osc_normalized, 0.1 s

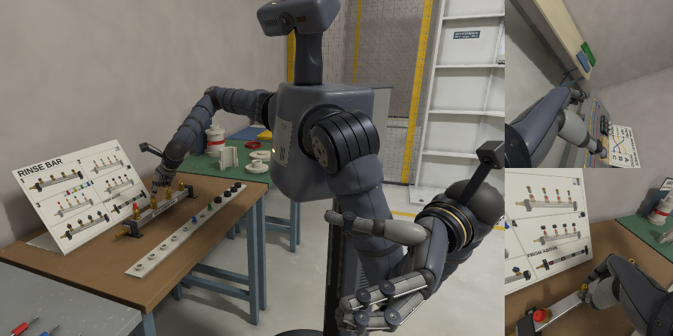R 486 -394 107, 42 8 -90, 4 -100 -7, 6, tips 15 30 124, 16 59 126, 7 45 63, -10 43 56, -22 42 51. L 221 495 362, 95 -30 5, -29 -90 33, 96, tips 15 12 123, 21 -106 124, 4 -106 125, -13 -107 122, -28 -104 102. Base. Camera 385 766 575, -22 -92 -33, -97 25 -3

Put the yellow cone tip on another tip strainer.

[-0.031, 0.004, 0.060, 0.000, 0.001, -0.020, 0.61, -0.001, -0.031, 0.000, -0.003, 0.037, -0.001, 0.000, -0.009, 0.013, 0.000, -0.010, 0.010, 0.001, -0.013, 0.013, 0.000, 0.000, 0.000, 0.000, 0.000, 0.000, -1.00, 0.000, 0.000, 0.000, 0.000, 0.000, 0.000, 0.000, 0.000, 0.000, 0.000, 0.000, 0.000, 0.000, 0.000, 0.000, 0.000, 0.000, 0.000]
